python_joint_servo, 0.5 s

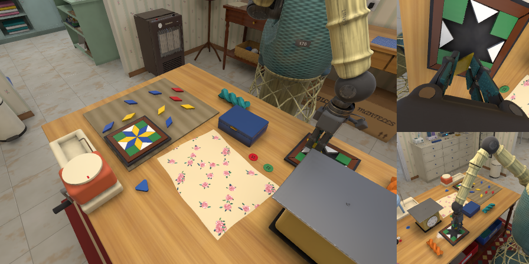R joints 133 -10 35 108 -37 -33 -3, 607 129 58, 0 -1 -100, 91 -41 0, 26. Torso joints 604. Base. Camera 1185 -66 577, -64 -29 -71, -40 92 -1
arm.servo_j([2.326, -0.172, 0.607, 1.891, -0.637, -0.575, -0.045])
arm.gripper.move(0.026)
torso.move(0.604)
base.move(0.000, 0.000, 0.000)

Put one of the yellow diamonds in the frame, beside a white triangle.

arm.servo_j([2.309, -0.197, 0.609, 1.873, -0.638, -0.558, -0.039])
arm.gripper.move(0.021)
